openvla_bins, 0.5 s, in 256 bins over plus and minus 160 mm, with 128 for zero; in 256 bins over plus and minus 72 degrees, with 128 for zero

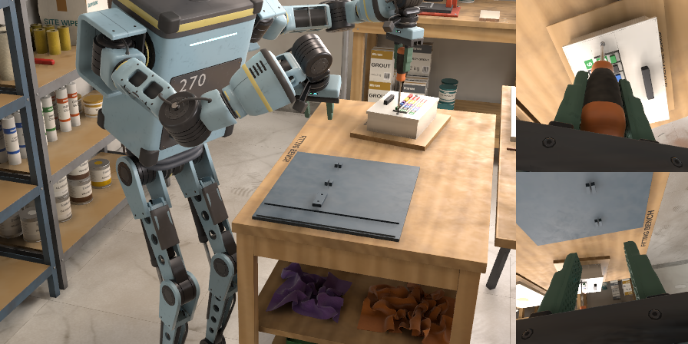R 146 -142 1654, 15 52 84, -97 -10 23, 44. L 430 -317 2053, 1 91 42, -51 -36 78, 29. Base. Camera 1678, -1 -90 -43

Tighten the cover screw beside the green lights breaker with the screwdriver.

128 128 128 128 128 128 102 127 127 129 126 36 85 0 128 128 128
